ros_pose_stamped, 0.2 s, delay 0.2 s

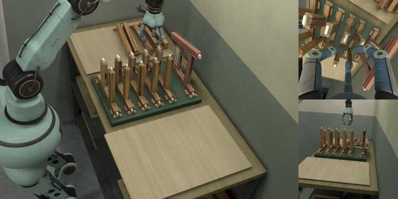R 575 133 292, 0 0 -100, 99 -10 0, 51, tips 0 -34 147, 29 17 146, -29 16 146. Base. Camera -33 -1094 1315, 31 62 -72, 92 -39 7
pose: {position: {x: 0.5746, y: 0.1330, z: 0.2918}, orientation: {x: -0.742, y: -0.670, z: -0.002, w: 0.000}}
gripper: {position: 0.0506}
thumb: {thumb_x: 0.0000, thumb_y: -0.0336, thumb_z: 0.1466}
index: {index_x: 0.0290, index_y: 0.0166, index_z: 0.1463}
middle: {middle_x: -0.0286, middle_y: 0.0164, middle_z: 0.1463}
base: {forward: 0.0000, left: 0.0000, turn_left: 0.000}

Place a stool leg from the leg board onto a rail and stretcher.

pose: {position: {x: 0.5741, y: 0.1325, z: 0.2920}, orientation: {x: -0.742, y: -0.670, z: -0.002, w: 0.000}}
gripper: {position: 0.0509}
thumb: {thumb_x: 0.0000, thumb_y: -0.0338, thumb_z: 0.1467}
index: {index_x: 0.0293, index_y: 0.0167, index_z: 0.1464}
middle: {middle_x: -0.0289, middle_y: 0.0165, middle_z: 0.1464}
base: {forward: -0.0010, left: 0.0708, turn_left: 0.000}
